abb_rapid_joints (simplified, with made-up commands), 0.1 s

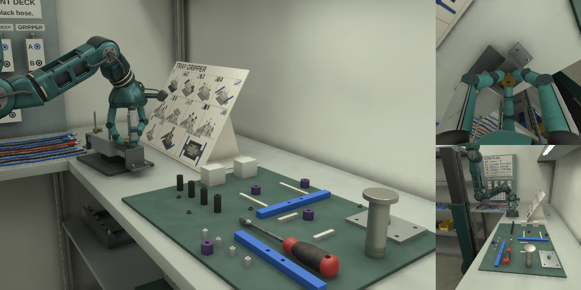R joints 10 -6 122 10 -76 166, 397 -37 87, 0 0 -100, -100 -10 0, 18, tips 0 -16 150, 14 8 151, -17 10 152. Torso joints 805. Base. Camera -259 -924 361, 72 64 -26, 66 -75 0
MoveAbsJ [10.0,-6.2,121.7,10.3,-76.5,165.6], v10, fine, tool0;
g_MoveTo 18.2;
Set_thumb [0.0,-16.2,150.2];
Set_index [14.5,8.3,150.7];
Set_middle [-16.7,9.6,151.5];
Set_torso [805.2];
Set_base [0.0,0.0,0.0];

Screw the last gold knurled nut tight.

MoveAbsJ [9.8,-6.3,122.2,10.0,-76.8,166.0], v20, fine, tool0;
g_MoveTo 0.0;
Set_thumb [0.0,-13.3,148.8];
Set_index [10.0,5.4,148.3];
Set_middle [-11.2,6.6,149.6];
